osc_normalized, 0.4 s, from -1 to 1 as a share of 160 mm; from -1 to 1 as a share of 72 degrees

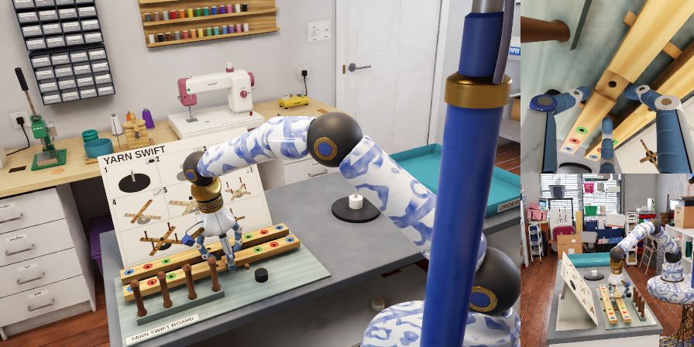R 425 407 38, 3 -12 -99, 98 21 0, 58, tips 0 -37 146, 32 19 146, -32 19 146. Base. Camera -421 426 641, 90 -13 -42, -18 -98 -8

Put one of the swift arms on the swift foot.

[0.000, 0.001, -0.003, 0.000, 0.000, 0.000, 0.45, 0.000, 0.012, 0.001, -0.043, -0.027, 0.003, 0.042, -0.025, 0.003, 0.000, 0.000, 0.000]
